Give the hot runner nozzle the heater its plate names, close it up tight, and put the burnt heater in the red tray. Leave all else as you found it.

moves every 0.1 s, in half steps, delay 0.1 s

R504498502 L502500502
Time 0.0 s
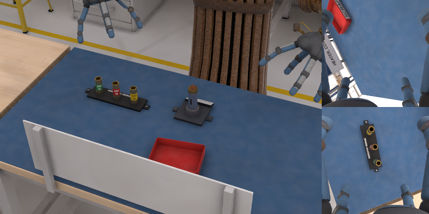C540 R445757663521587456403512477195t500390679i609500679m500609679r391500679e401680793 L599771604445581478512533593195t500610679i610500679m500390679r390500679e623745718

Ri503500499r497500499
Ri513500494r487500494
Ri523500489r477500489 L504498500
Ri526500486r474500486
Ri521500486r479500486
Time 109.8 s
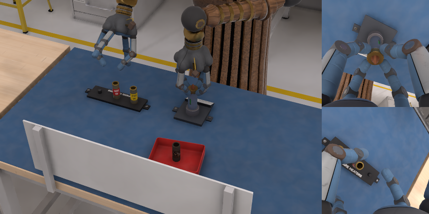C540 R447779643476578442408500539046t500467679i646500657m500533678r357500660e441729786 L519792622500600500432500427033t500526678i526501679m501474679r474500679e606729679

L504498500500454500500t500505501i505499500m499495500r494500500
L502498502500428500500t500506501i506499500m499495500r493500500
L502498502500406500500r495500500
L504498502500400500500r498500500
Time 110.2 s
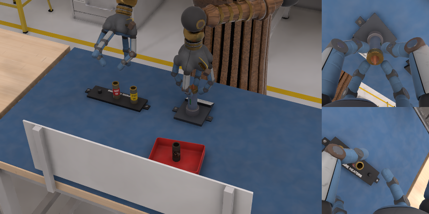C540 R447779643476578442408500539046t500467679i646500657m500533678r357500660e441728786 L519792622500600501480501402043t500532678i531500678m500469678r467500679e603730682

L502498502498400500500
L502500502498400500500r501500500
L504498500500400500500
L504498500500400500500
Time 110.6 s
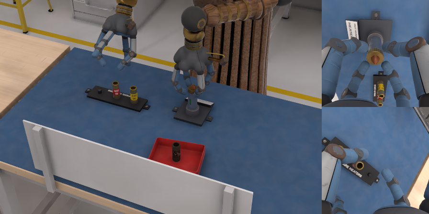C540 R447779643476578442408500539046t500467679i646500657m500533678r357500660e441728786 L519792622500600500546500411044t500532678i532500678m500468678r467500679e601732686

L502500502500398500500
L502498502500398500500
L502498502500400500500
L502498502500402500500
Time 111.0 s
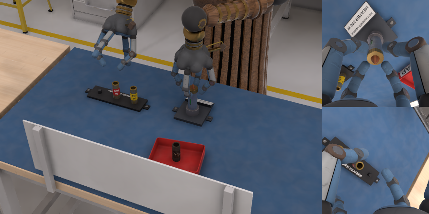C540 R447779643476578442408500539046t500467679i646500657m500533678r357500660e441728786 L519792622500600500596500471044t500532678i532500678m500468678r468500678e597734690

L502498502500404500500
L504498500500404500500
L504498500500404500500
L502498500500404500500
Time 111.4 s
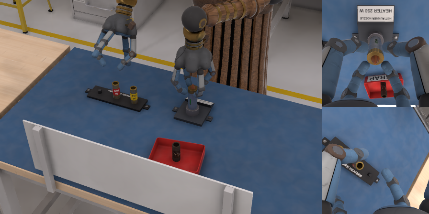C540 R447779643476578442408500539046t500467679i646500657m500533678r357500660e441728786 L519792622500600500590500544044t500532678i532500678m500468678r468500678e594735694

L502500502500404500500
L504500502500404500500
L504498502500404500500
L502498502500404500500
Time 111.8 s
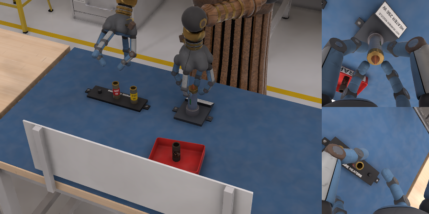C540 R447779643476578442408500539046t500467679i646500657m500533678r357500660e441728786 L519792622500600500535500593044t500532678i532500678m500468678r468500678e591735696

L502498502500404500500
L504498502500406500500
L504498500500406500500
L502498500500404500500
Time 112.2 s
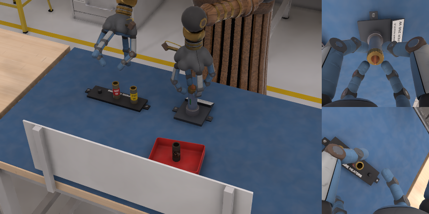C540 R447779643476578442408500539046t500467679i646500657m500533678r357500660e441728786 L519792622500600500454500589044t500532678i532500678m500468678r468500678e588735699

L502498502500404500500
L502498502500404500500
L504498502498420500500
L504498500498458500500
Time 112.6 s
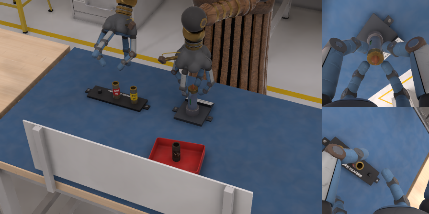C540 R447779643476578442408500539046t500467679i646500657m500533678r357500660e441728786 L519792622500600500410500544044t500532678i532500678m500468678r468500678e586735701

hold
L502498502500500500500
hold
Lt500497500i496500500m500503500r504500500
Lt500496500m500504500
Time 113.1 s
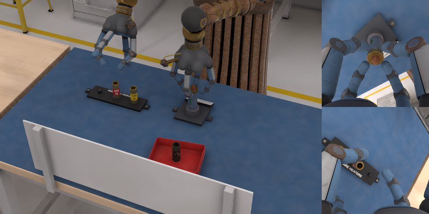C540 R447779643476578442408500539046t500467679i646500657m500533678r357500660e441728786 L519792622500600500406500534044t500532678i532500678m500468678r468500678e585735701

Li496500500r504500500
Lt500496500i496500500m500504500r504500500
Lt500496500i496500500m500504500r504500500
Li496500500m500504500r505500500
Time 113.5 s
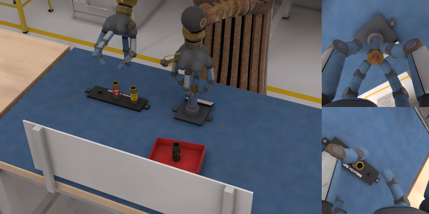C540 R447779643476578442408500539046t500467679i646500657m500533678r357500660e441728786 L519792622500600500406500534034t500527678i527500679m500473679r473500679e585735701

Lt500501500i498500500m500504500r501500500
Lt500491495i486500493m500513493r514500493
Lt500479488i470500481m500530481r530500481
Lt500469480i457500467m500542468r543500467
L502498500500516500500r543500468
